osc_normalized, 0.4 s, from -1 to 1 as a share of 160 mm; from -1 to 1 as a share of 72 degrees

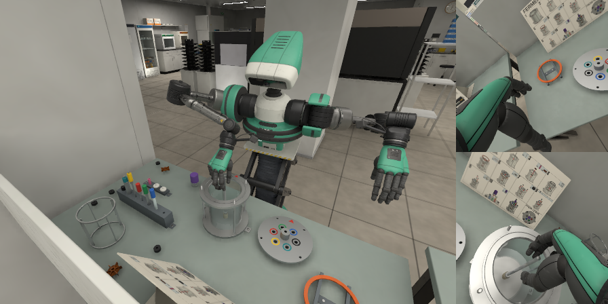R 472 -44 193, 1 9 -100, 100 -8 0, 30, tips 15 24 125, 24 69 126, 6 70 125, -10 40 66, -22 39 59. L 340 440 263, 0 0 -100, -100 0 0, 96, tips 15 12 123, 21 -106 124, 4 -106 125, -13 -107 122, -28 -104 102. Base. Camera 1018 256 703, -76 -40 -51, -46 89 -1

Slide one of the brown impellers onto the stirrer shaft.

[-0.003, 0.000, 0.291, 0.000, 0.000, 0.000, 0.36, 0.000, 0.000, 0.000, 0.000, 0.000, 0.000, 0.000, 0.000, 0.000, 0.000, 0.000, 0.000, 0.000, 0.000, 0.000, 0.000, 0.000, 0.000, 0.000, 0.000, 0.000, -1.00, 0.000, 0.000, 0.000, 0.000, 0.000, 0.000, 0.000, 0.000, 0.000, 0.000, 0.000, 0.000, 0.000, 0.000, 0.000, 0.000, 0.000, 0.000]
